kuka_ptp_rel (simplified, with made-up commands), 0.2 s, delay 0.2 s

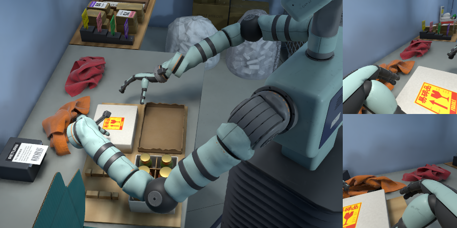R joints 76 15 -82 65 33 -24 126, 574 167 90, -3 78 -63, 100 4 0, 81, tips 13 -11 103, 18 89 104, 3 89 106. L joints 24 44 2 83 93 -74 31, 555 350 90, 2 -58 -81, -100 -4 0, 81, tips 12 10 103, 18 -89 104, 3 -89 105. Torso joints 262. Base. Camera -213 823 1037, 47 -52 -72, -74 -67 -1

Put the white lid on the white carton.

R: PTP_REL {A1 -2.69, A2 -3.47, A3 1.41, A4 -4.12, A5 -3.64, A6 1.87, A7 -0.61}
R: SET_thumb({thumb_x -0.3, thumb_y 2.9, thumb_z 1.2})
R: SET_index({index_x 0.1, index_y -7.3, index_z 2.4})
R: SET_middle({middle_x -0.1, middle_y -2.2, middle_z 0.0})
L: PTP_REL {A1 -1.35, A2 -0.60, A3 0.88, A4 -2.19, A5 0.85, A6 0.90, A7 -4.07}
L: SET_thumb({thumb_x -0.1, thumb_y -8.0, thumb_z 1.0})
L: SET_index({index_x 0.1, index_y 2.7, index_z 0.4})
L: SET_middle({middle_x 0.0, middle_y 3.2, middle_z 0.0})
